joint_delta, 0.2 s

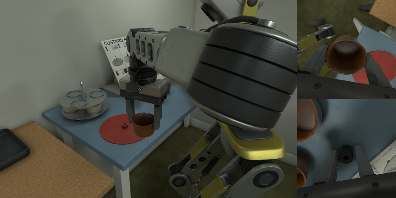R joints 75 81 -86 129 -98 83 -54, 319 -316 22, 0 0 -100, 98 21 0, 31. L joints 127 52 -110 130 -67 84 -43, 314 177 163, 0 0 -100, 90 -44 0, 66. Torso joints 349. Base. Camera 300 624 463, 0 -89 -46, -100 0 0

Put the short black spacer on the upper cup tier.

R500500500500500500500497 L500500500500500500500496 B500500500
